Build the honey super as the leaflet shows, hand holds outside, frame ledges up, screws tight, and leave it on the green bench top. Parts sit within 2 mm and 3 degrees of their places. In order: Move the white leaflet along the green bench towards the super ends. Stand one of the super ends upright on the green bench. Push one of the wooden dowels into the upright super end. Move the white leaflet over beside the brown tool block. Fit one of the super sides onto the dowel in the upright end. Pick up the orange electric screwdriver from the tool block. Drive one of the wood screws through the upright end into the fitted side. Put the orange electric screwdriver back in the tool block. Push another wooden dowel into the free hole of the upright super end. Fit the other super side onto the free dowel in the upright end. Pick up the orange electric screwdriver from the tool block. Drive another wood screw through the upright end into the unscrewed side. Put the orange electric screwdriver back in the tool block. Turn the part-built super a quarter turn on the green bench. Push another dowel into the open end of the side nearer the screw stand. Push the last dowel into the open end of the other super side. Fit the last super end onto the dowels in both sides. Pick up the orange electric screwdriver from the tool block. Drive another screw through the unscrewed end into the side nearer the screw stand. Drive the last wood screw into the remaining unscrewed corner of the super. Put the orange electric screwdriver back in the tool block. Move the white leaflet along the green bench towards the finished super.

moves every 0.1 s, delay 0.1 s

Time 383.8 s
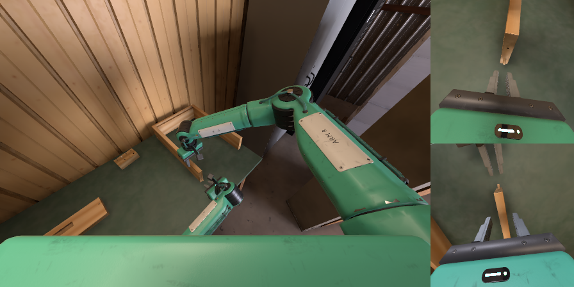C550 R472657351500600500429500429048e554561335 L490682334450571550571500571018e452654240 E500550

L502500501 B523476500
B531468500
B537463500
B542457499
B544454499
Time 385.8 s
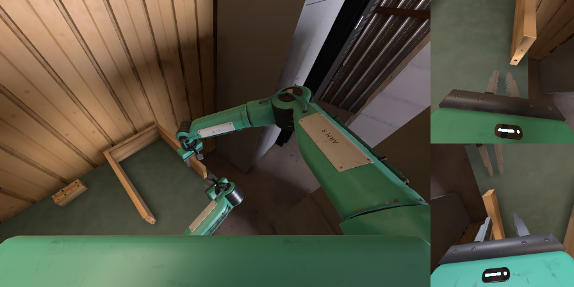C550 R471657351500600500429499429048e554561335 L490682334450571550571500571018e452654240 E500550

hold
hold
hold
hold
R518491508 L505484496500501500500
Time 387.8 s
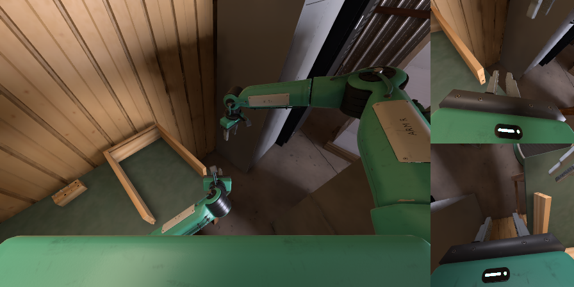C550 R518634375500600500429500429048e594546330 L503651339502551586600500497018e424653249 E500550

hold
L500499499500500500500
B500500501
L499500499 B501499509
B502498525
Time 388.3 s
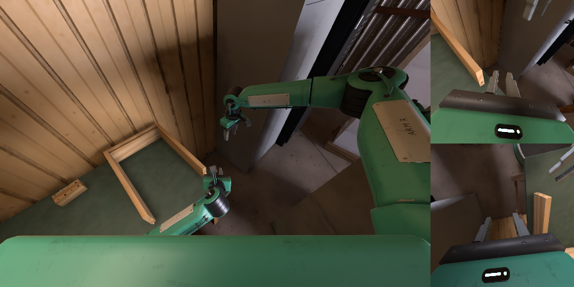C550 R518634375500600500429500429048e594546330 L503651339504550587600500496018e422653250 E500550

B503497542
B504496555
B505496563
B506496568
B506496568
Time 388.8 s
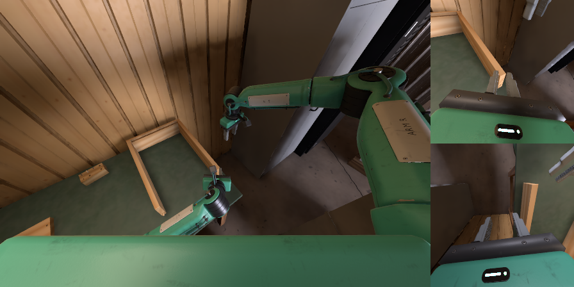C550 R518634375500600500429499429048e596546327 L503651339503550587600500496018e423653252 E500550

B504496558
B503497548
B502498531
B501499515
hold
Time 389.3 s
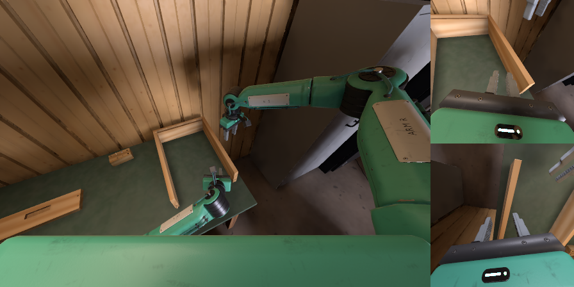C550 R518634375500600500429500429048e594546330 L503651339504550587600500496018e423653250 E500550

hold
hold
hold
hold
L500499499e489494521
Le479488541
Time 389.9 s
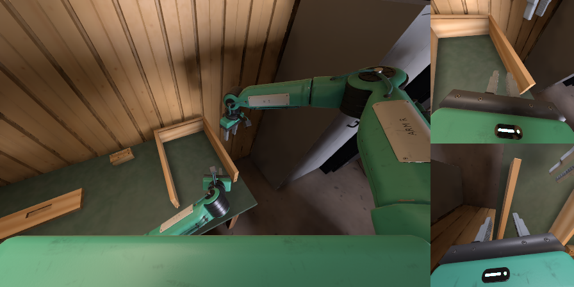C550 R518634375500600500429500429048e594546330 L503651339503550587600500496018e421652252 E500550

Le476483550
Le479481549
Le483478548
Le486475546
Le489473546
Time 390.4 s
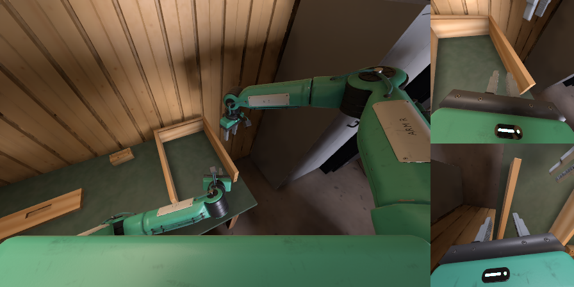C550 R518634375500600500429500429048e594546330 L503651338503550587600500496018e412644272 E500550

L500499500e492472545
Le495470544
Le498468542
Le501467540
Le503466538
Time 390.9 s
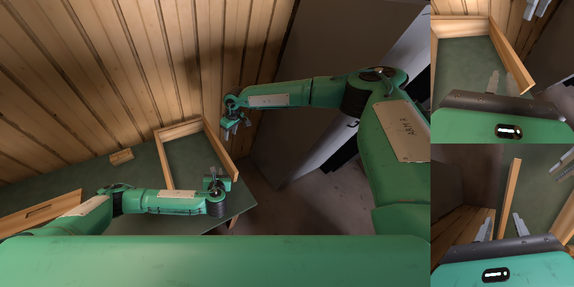C550 R518634375500600500429500429048e594546330 L503651339503550587600500496018e409626299 E500550

Le506464537
Le509462536
L500499499500500499500e512462533
Le514461531
L500498499e517460529
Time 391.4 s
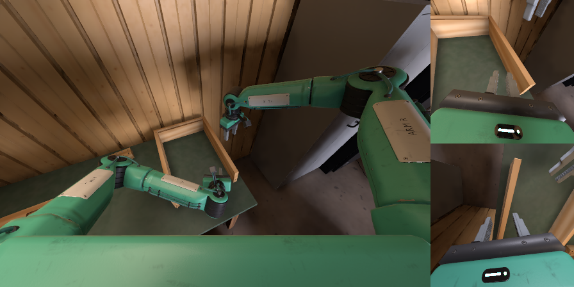C550 R518634375500600500429500429048e594546330 L503651338504549587600500496018e412610314 E500550

L501498499e521459527
Le523459524
Le525459521
Le527460518
Le519473511
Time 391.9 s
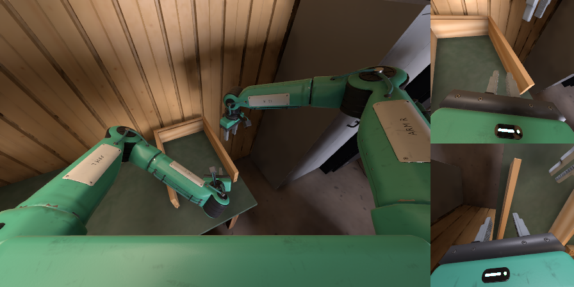C550 R518634375500600500429500429048e594546330 L503651338504549587600500496018e424589328 E500550

hold
hold
L499499499
hold
L497500500500500501500
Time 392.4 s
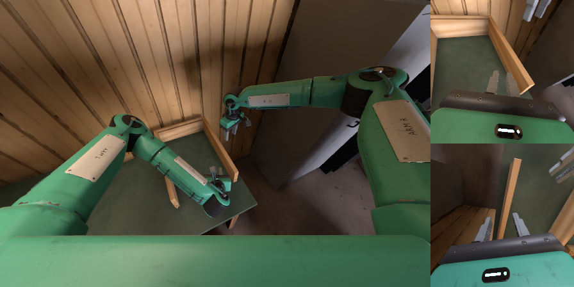C550 R518634375500600500429500429048e594546330 L503651338504550587600500496018e429582331 E500550

L482501504497501507500e490487502
L466501509495502514500e478478503
L457500512493502517500e473473502
L455501512492502517503e473474500
L456500512492502517500e471476498
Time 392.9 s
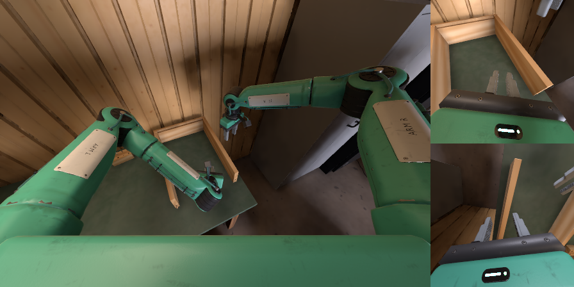C550 R518634375500600500429500429048e594546330 L489652343495556582598519493018e418572331 E500550

L456501512492503517500e462486493
L457500511492503516500e455495488
L457500511491503515500e454500484
L456500512491503516500e455501482
L456500512491504516500e461496483
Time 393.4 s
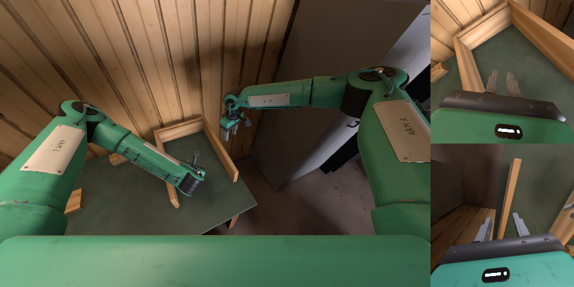C550 R518634374500600500429500429048e594546330 L468652349483564575589543483021e401568327 E500550

L457499511490504515500e465493483
L457498511489504515500e469490484
L457499511489504514500e470494482
L457499511489504514500e474492484
L456499511488505514500e476491484
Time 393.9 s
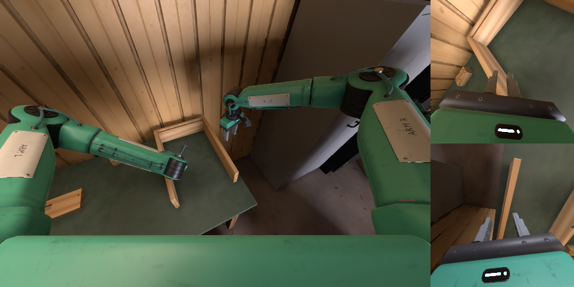C550 R518634375500600500429500429048e594546330 L445653355470571564573560467021e382565318 E500550

L457498511488505514500e478494484
L458498511487505513500
L458499510487505512500
L458499511487505512500e486495488
L458499511487505512503e485498487
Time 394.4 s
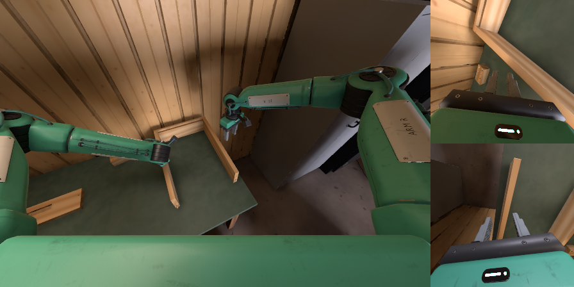C550 R518634375500600500429500429048e594546330 L422652362458575550553566446021e371560309 E500550

L457499510486505511500e489495490
L457498510486505510500e493495493
L459499510485506510500e495496495
L458500510485506510500e494501494
L459499511485505509500e495506494
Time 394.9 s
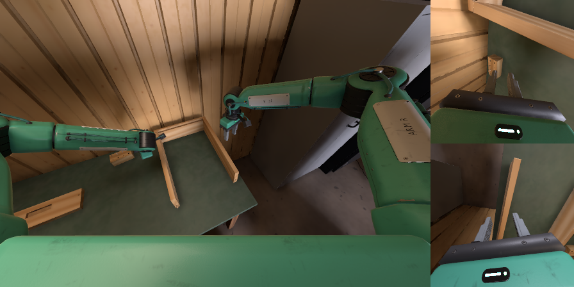C550 R518634375500600500429500429048e594546330 L399653368447577535534558426024e365558304 E500550

L458500510485505509500e499504499
L458500510484506508500
L459502510484506508500
L459500511484505507500e503507502
L459504510483505507500e506511505
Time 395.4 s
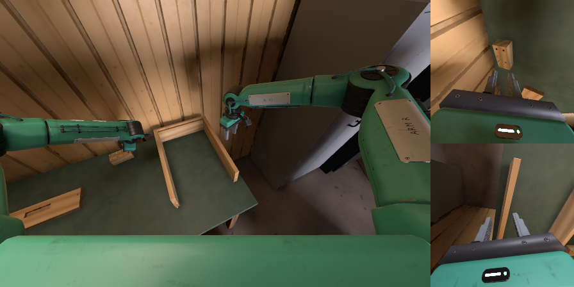C550 R518633375500600500429500429048e594545330 L377652374438576519518538409024e364557302 E500550

L458506509483505506500
L460508510483506506500
L462510510483505505500
L466515508485505504500
L478523505491503503500
